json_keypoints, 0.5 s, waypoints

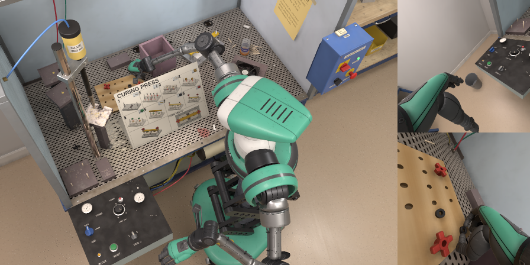R 393 -709 11, -15 -15 -98, 70 -72 0, 8, tips 17 30 107, 18 62 108, 7 44 74, -10 40 66, -21 39 60. L 410 315 254, 0 0 -100, -100 0 0, 96, tips 15 12 123, 21 -106 124, 4 -106 125, -13 -107 122, -28 -104 102. Base. Camera 490 709 1758, -16 -49 -86, -97 25 4
{"right": {"points": [410.9, -691.5, 128.5, 383.4, -699.2, 11.1, 402.9, -719.4, 11.2], "thumb": [17.5, 29.8, 106.8], "index": [18.1, 62.1, 107.6], "middle": [6.5, 43.8, 74.4], "ring": [-9.7, 40.4, 66.0], "little": [-21.3, 39.2, 59.6]}, "left": {"points": [409.7, 314.6, 374.3, 351.7, 314.6, 254.3, 467.7, 314.6, 254.2], "thumb": [15.0, 12.0, 123.1], "index": [21.1, -105.7, 124.2], "middle": [4.0, -106.2, 125.3], "ring": [-12.6, -106.9, 121.5], "little": [-28.2, -104.4, 102.2]}, "base": [0.0, 0.0, 0.000]}

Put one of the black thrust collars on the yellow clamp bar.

{"right": {"points": [411.2, -691.6, 127.7, 386.2, -702.2, 10.4, 400.1, -716.5, 10.4], "thumb": [18.5, 35.1, 104.4], "index": [19.0, 56.6, 105.8], "middle": [6.6, 43.8, 69.5], "ring": [-9.7, 40.4, 61.1], "little": [-20.8, 39.2, 56.5]}, "left": {"points": [409.8, 314.1, 374.4, 351.8, 314.1, 254.4, 467.8, 314.2, 254.4]}}
